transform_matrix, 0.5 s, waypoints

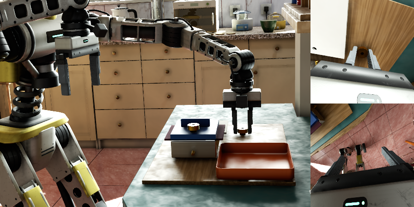R 339 -220 243, 0 0 -100, 0 -100 0, 110. L 584 232 26, 0 0 -100, 95 31 0, 31. Base. Camera 1087 -1208 469, -47 85 -22, 88 47 -6
right matrix: 1.000 -0.001 0.000 0.339 -0.001 -1.000 0.000 -0.220 0.000 0.000 -1.000 0.243; gripper: 0.110
left matrix: -0.308 0.951 -0.002 0.584 0.951 0.308 0.000 0.232 0.001 -0.002 -1.000 0.026; gripper: 0.031
base: 0.000 0.000 0.000

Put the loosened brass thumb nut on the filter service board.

right matrix: 1.000 0.000 0.000 0.339 0.000 -1.000 0.000 -0.220 0.000 0.000 -1.000 0.243
left matrix: -0.309 0.951 -0.001 0.584 0.951 0.309 0.003 0.232 0.003 -0.001 -1.000 0.026; gripper: 0.041
